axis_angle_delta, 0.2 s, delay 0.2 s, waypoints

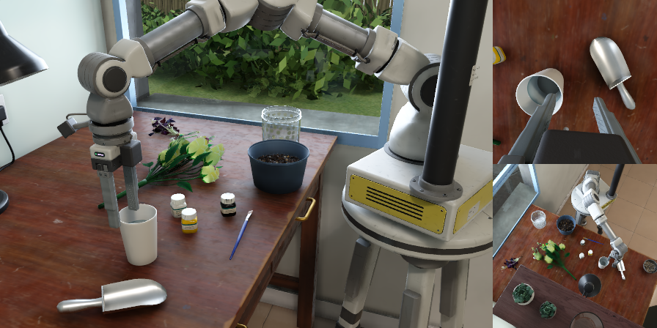R 286 555 138, 0 -1 -100, -44 90 -1, 50. Camera -382 910 567, 65 -64 -42, -70 -71 -1

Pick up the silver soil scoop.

position: -3.7 8.9 -3.6; rotation: 0.01 0.00 1.00 31.4
